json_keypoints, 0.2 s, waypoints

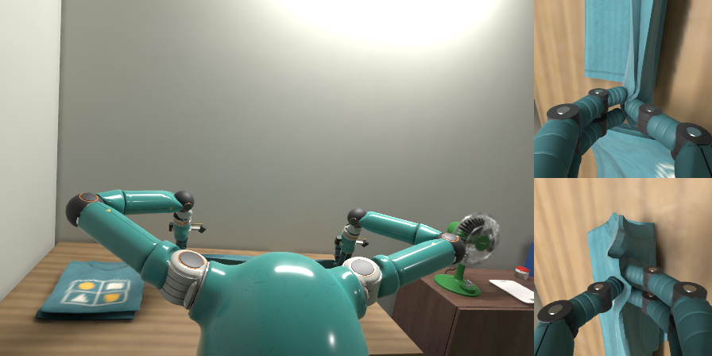R 479 -361 139, 40 -2 -92, -92 4 -40, 0, tips 0 -7 145, 12 8 146, -12 7 146. L 516 247 138, 39 -3 -92, -92 6 -39, 0, tips 0 11 145, 12 -4 147, -12 -4 146. Base. Camera -681 251 669, 96 -23 -18, -21 -97 14
{"right": {"points": [431.4, -357.7, 249.2, 488.3, -361.0, 143.1, 469.9, -360.1, 135.1], "thumb": [0.0, -7.5, 144.8], "index": [11.5, 7.7, 146.1], "middle": [-11.5, 7.1, 146.3]}, "left": {"points": [469.2, 251.1, 248.8, 506.8, 247.9, 134.4, 525.2, 246.6, 142.2], "thumb": [0.0, 10.6, 145.2], "index": [11.5, -3.8, 147.0], "middle": [-11.5, -4.5, 146.2]}, "base": [0.0, 0.0, 0.000]}

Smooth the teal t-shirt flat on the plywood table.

{"right": {"points": [417.7, -357.5, 235.7, 472.8, -360.2, 128.7, 454.3, -359.3, 121.0], "thumb": [0.0, 13.7, 132.8], "index": [11.5, -8.8, 137.7], "middle": [-11.5, -9.5, 138.5]}, "left": {"points": [455.6, 252.0, 234.8, 491.5, 248.8, 119.9, 509.9, 247.5, 127.4], "thumb": [0.0, -11.8, 133.0], "index": [11.5, 14.2, 136.9], "middle": [-11.5, 12.4, 137.0]}, "base": [0.0, -0.1, 0.000]}
